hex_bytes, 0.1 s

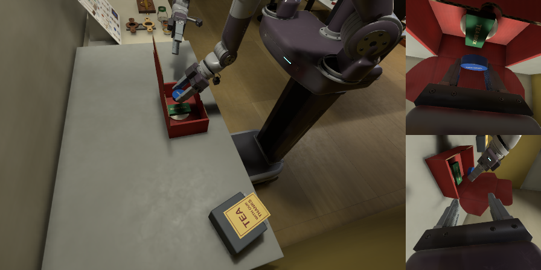R -70 423 746, -1 34 -94, 20 -92 -34, 66. L -49 497 539, -70 69 -20, 27 -1 -96, 54. Base. Camera 615, 7 81 58, 100 -9 0

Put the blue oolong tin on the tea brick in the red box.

7887D381782588D644571800800800800800800759800800800
